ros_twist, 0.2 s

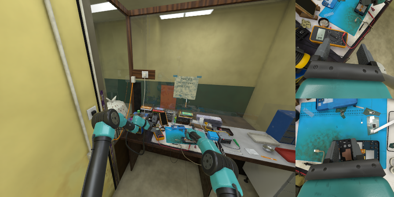R 950 1 61, 66 38 -65, 50 -87 0, 36. L 797 329 165, 55 -61 -57, -75 -67 -1, 76. Camera 54 39 780, 84 39 -37, 42 -91 0

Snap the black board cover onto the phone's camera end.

right_twist: {linear: {x: 0.072, y: -0.197, z: -0.016}, angular: {x: 0.01, y: 0.01, z: -0.42}}
right_gripper: {position: 0.030}
left_twist: {linear: {x: 0.000, y: 0.000, z: 0.000}, angular: {x: 0.00, y: 0.00, z: 0.00}}
left_gripper: {position: 0.076}
